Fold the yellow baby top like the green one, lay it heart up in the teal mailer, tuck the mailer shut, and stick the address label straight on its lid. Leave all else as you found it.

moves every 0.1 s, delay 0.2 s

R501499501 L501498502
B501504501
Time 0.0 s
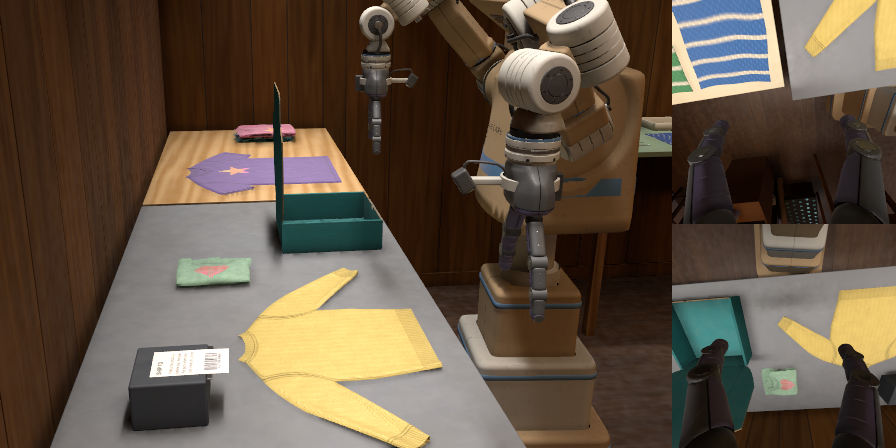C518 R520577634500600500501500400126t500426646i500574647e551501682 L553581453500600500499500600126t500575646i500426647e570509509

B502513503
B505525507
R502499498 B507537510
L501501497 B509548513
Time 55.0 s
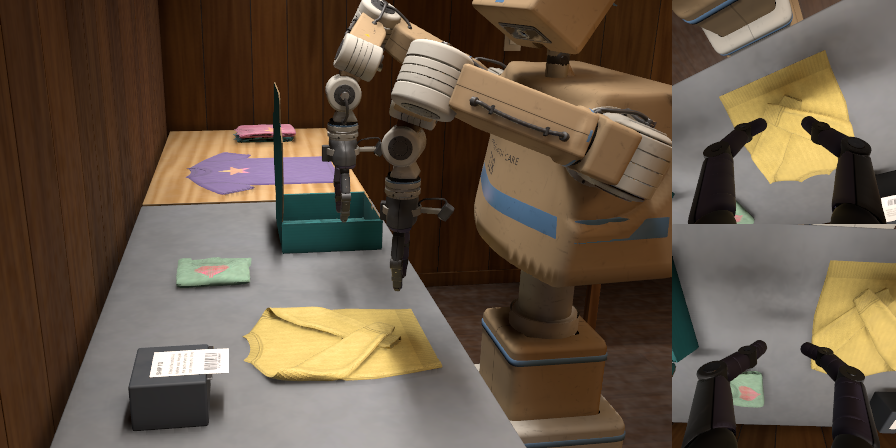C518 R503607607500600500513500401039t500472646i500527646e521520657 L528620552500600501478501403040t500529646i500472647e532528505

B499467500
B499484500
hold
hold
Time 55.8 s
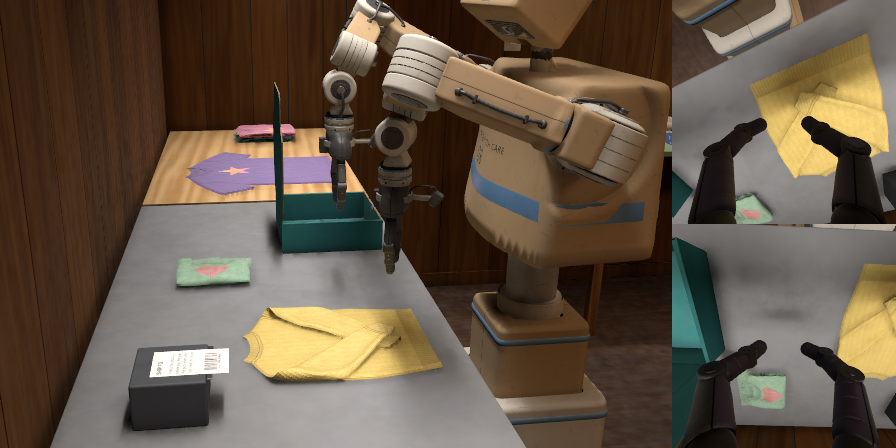C518 R501607627500600500512500401039t500472646i500527646e520520675 L526620572500600500477500403040t500529646i500472647e530528523

hold
R497500492500500501500 L502501500500499500500
R491502486499500502500 L502504503500497500500
R488504481498500502500 L502506504500496500500
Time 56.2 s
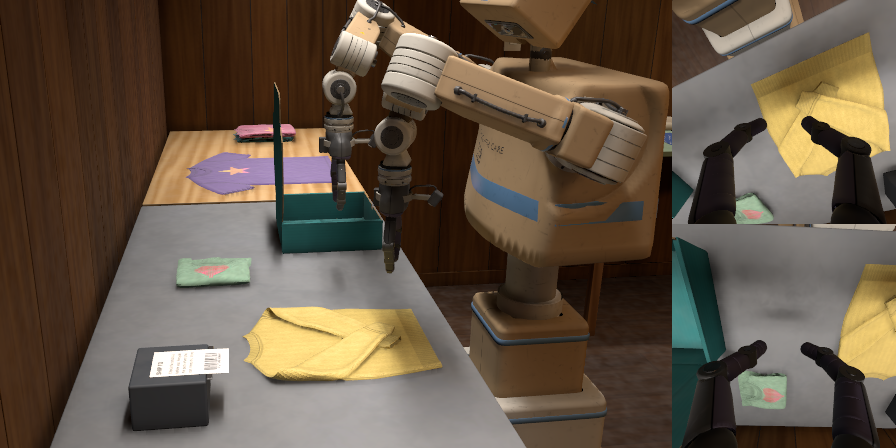C518 R501607627500600500512500401039t500472646i500527646e520520675 L526620572500600500478500403040t500529646i500472647e531528523

R486505478498500502500 L502507504500496500500
R486507475498500503500 L502507504500495500500
R485508472498500504500 L502508505500494501500
R485510472498500504500 L502509506500494501500
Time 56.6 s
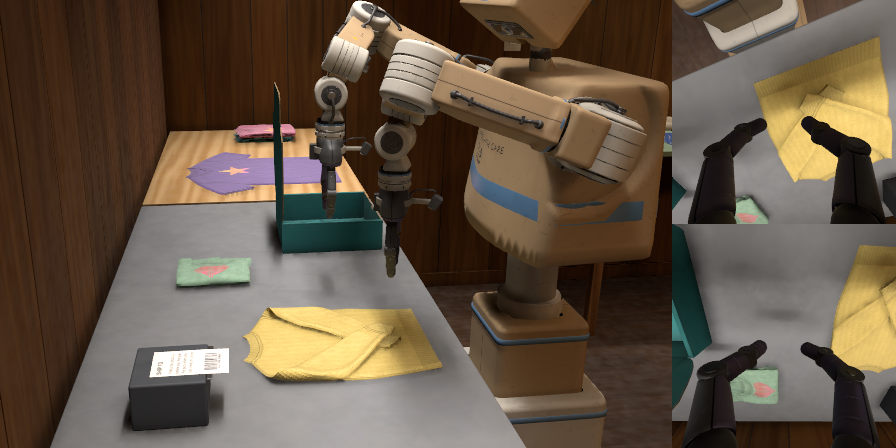C518 R495610619497600498512498401039t500472646i500527646e517522669 L526623574501600500483500401040t500529646i500472647e530530525

R485513471497499504500 L503510506501494500500
R486515470497499504500 L503510506501493500500
R487515470497500504500 L502510507500493500500
R489516471497500504500 L502510507500494500500
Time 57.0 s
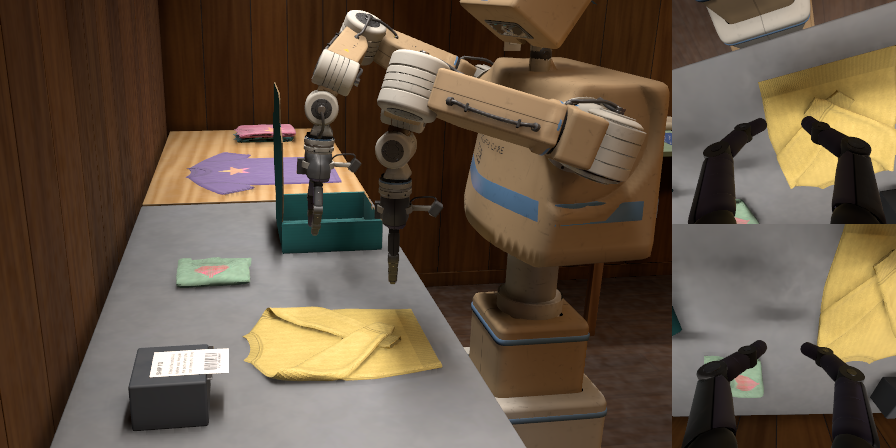C518 R488615607492600494513495401039t500472646i500527646e514526658 L527628577500600500493500400040t500529646i500472647e529534528

R490517472497500503500 L503510507500494501500
R491518473498500503500 L502509506500494501500
R493519475498500503500e501514475 L502509505500494500500
R495519478498500503500e501515479 L502508505500495500500
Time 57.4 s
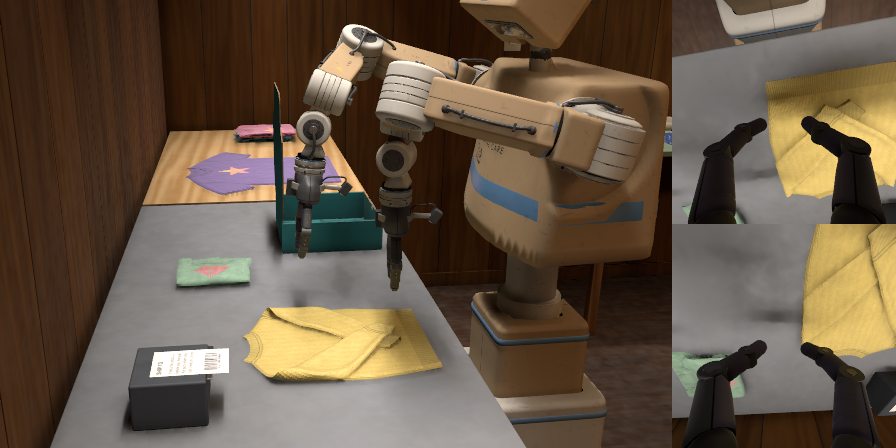C518 R482623594488599491513492401039t500472646i500527646e512533648 L527632580500600500502500400040t500529646i500472647e529538532

R496518481498500502500 L502507505501495500500
R497516484498499502500 L502506505501496500500
R498513487 L502504503500497501500
R500506492 L502502502
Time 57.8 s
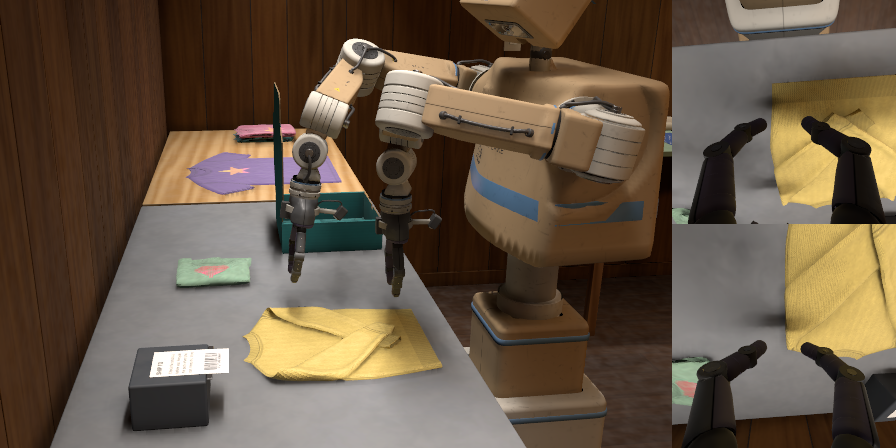C518 R479632585486598489514491401039t500472646i500527646e513540638 L528636583500600500510500401040t500529646i500472647e529542535

L502500500500499500500
L501499500
hold
hold
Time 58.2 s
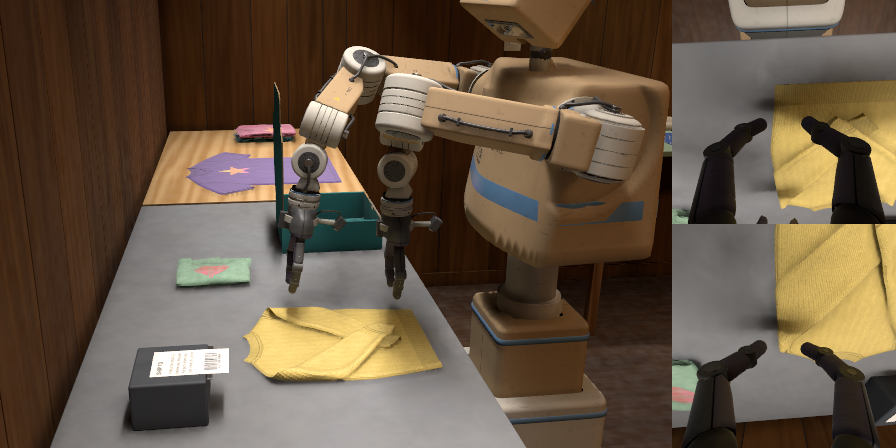C518 R479635582485598488515490402039t500472646i500527646e513543634 L528637583500600500513500401040t500529646i500472647e529543536

Le499504498
Le498511497
R501500500 Le496514495
R501503500 L501502500
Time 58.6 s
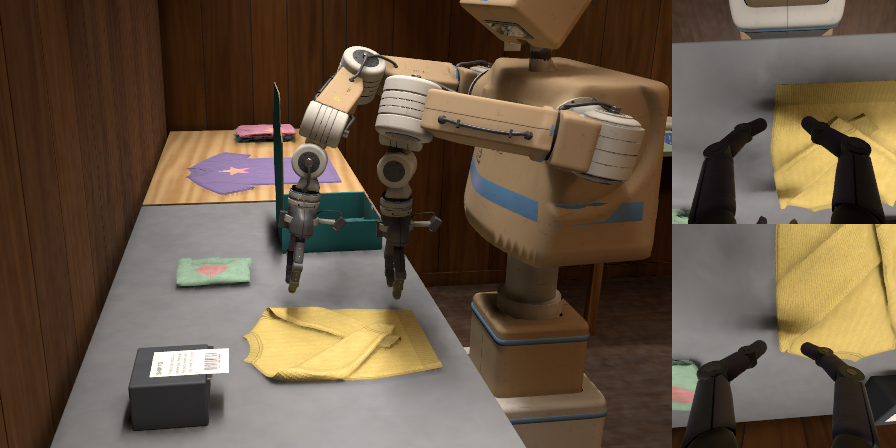C518 R479635582485598488515490402039t500472646i500527646e513543635 L528638583500600500513500401040t500529646i500472647e528544536

R501507500 L501506500
R501509500500501501500 L501508501e501503503
R501510500 L501509502e500502504
R500511500 L501509502e500506503
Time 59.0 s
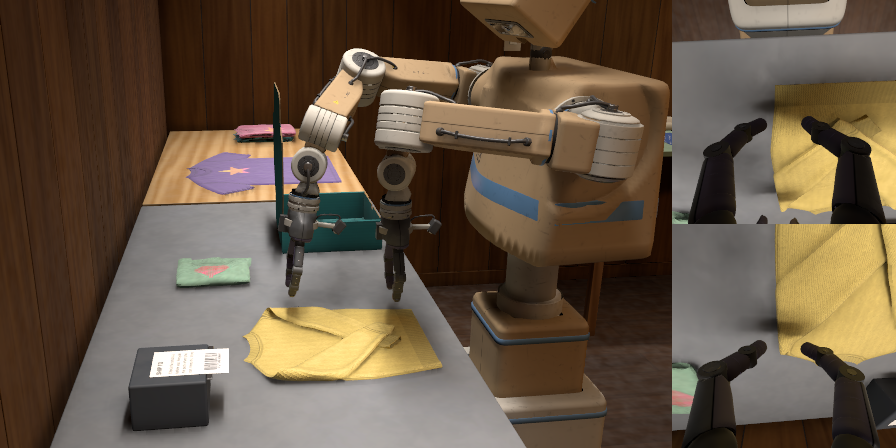C518 R478637582485598488515490402039t500472646i500527646e513544634 L528639584500600500513500401040t500529646i500472647e528548535

R500512499 L501510502
R501512499499500500500 L501511502
R500509499 L500509501
R501509500 L500507501
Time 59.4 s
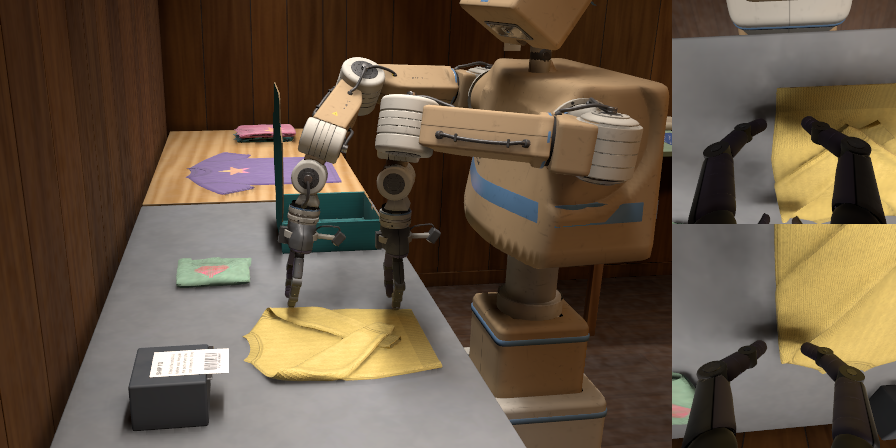C518 R478643581484598488514490402039t500472646i500527646e513549633 L528644585500600500513500401040t500529646i500472647e528551537

R501506500 L501505501
R501503500 Le500506499
hold
hold
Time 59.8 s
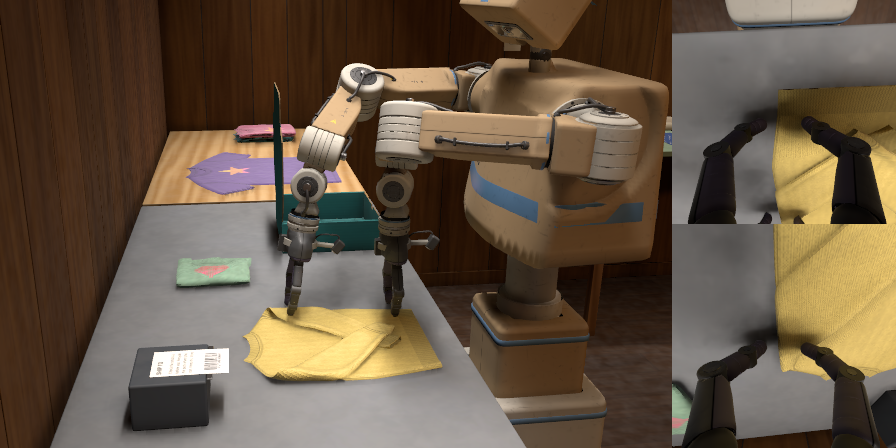C518 R478646581484598487514489402039t500472646i500527646e513552633 L528648585500600500513500401040t500529646i500472647e528553538

hold
L501499500
hold
L501499501
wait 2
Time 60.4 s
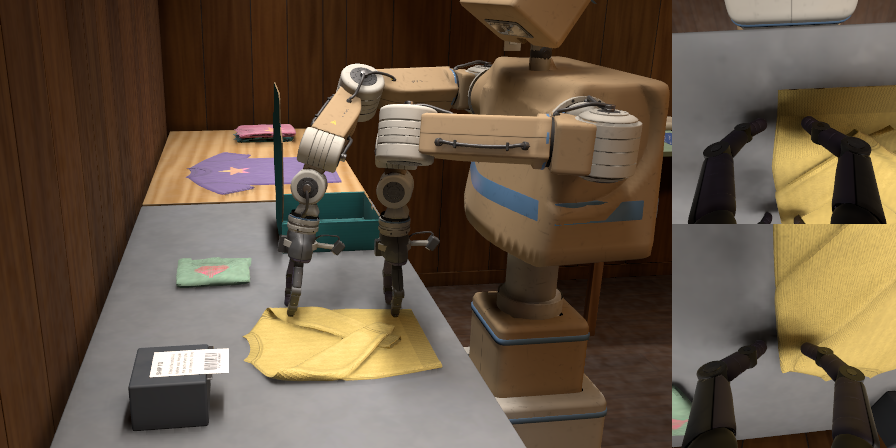C518 R478647581484598487514489402039t500472646i500527646e513552633 L528648585500600500513500401040t500529646i500472647e528554538

hold
R501499500 L501500500
R501500500
R501501500 L501501500
R501501500 L501501499
R501501500 L501501499
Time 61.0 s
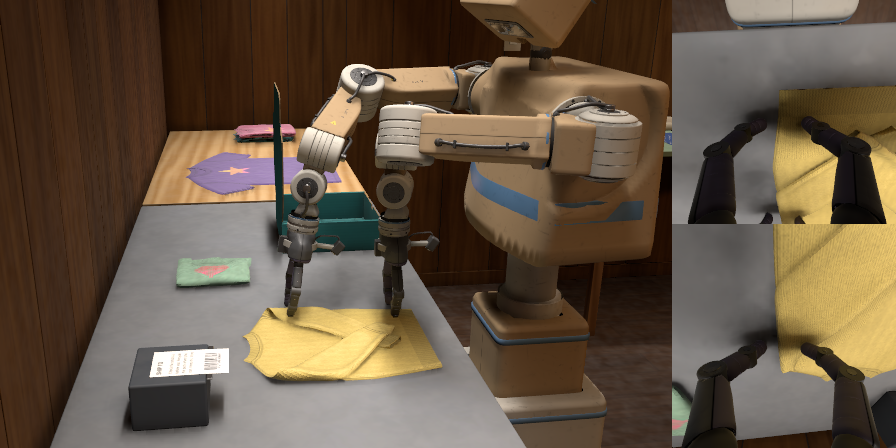C518 R478647581484598487514489402039t500472646i500527646e513552633 L527648585500600500513500401040t500529646i500472647e528555538

R501501500 L501501500
R501501500 L501501500
R501502499
hold
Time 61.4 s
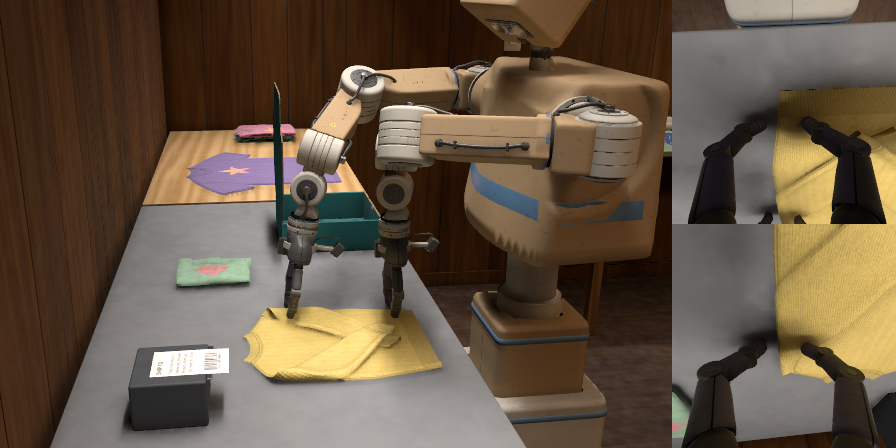C518 R478648581484598487514489402039t500472646i500527646e513553632 L527649585500600500513500401040t500528646i500472647e528555538

R501501500
R501501500 L501501500
Rt500500501 Lt500500501
hold
hold
